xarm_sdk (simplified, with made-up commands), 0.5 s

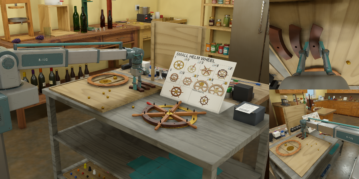R 851 -131 29, 0 0 -100, -100 0 0, 29. Camera -557 -1486 703, 67 66 -33, 70 -72 0
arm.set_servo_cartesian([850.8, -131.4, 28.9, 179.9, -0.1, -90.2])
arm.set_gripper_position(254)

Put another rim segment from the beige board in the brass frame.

arm.set_servo_cartesian([850.7, -132.2, 43.0, 179.9, -0.1, -90.2])
arm.set_gripper_position(154)
